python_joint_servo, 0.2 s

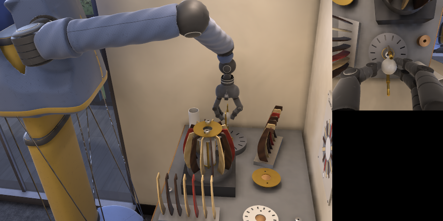R joints 98 1 -125 87 -56 10 3, 748 130 178, -1 0 -100, -99 12 1, 26, tips 0 -24 175, 15 25 178, -15 23 177. Torso joints 900. Base. Camera 760 -1311 1071, -18 84 -51, 98 16 -10
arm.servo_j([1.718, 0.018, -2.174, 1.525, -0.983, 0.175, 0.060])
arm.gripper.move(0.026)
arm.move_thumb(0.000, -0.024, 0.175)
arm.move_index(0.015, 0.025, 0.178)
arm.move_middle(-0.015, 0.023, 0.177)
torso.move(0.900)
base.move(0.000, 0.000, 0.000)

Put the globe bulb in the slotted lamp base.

arm.servo_j([1.684, 0.015, -2.186, 1.510, -0.966, 0.144, 0.054])
arm.gripper.move(0.011)
arm.move_thumb(0.000, 0.004, 0.163)
arm.move_index(0.015, 0.001, 0.169)
arm.move_middle(-0.015, 0.002, 0.169)
